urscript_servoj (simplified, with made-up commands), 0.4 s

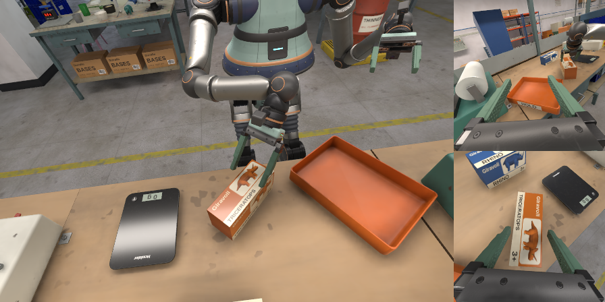R joints 62 17 -59 80 -161 108 87, 586 -199 925, 41 -46 -79, -73 -68 2, 80. L joints -9 21 27 141 -109 64 -31, 419 230 1062, 82 -55 -16, -57 -81 -13, 80. Torso joints 342. Camera 910 -249 1377, -67 1 -74, 12 99 -10
right: servoj([1.0766, 0.2968, -1.0252, 1.4017, -2.8033, 1.8802, 1.5117])
right: rq_move(0)
left: servoj([-0.1484, 0.3683, 0.4765, 2.4651, -1.8990, 1.1083, -0.5477])
left: rq_move(0)
set_torso([0.342])

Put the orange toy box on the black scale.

right: servoj([1.0892, 0.3082, -1.0569, 1.3813, -2.7759, 1.8455, 1.5257])
left: servoj([-0.1477, 0.3684, 0.4755, 2.4647, -1.8994, 1.1085, -0.5469])
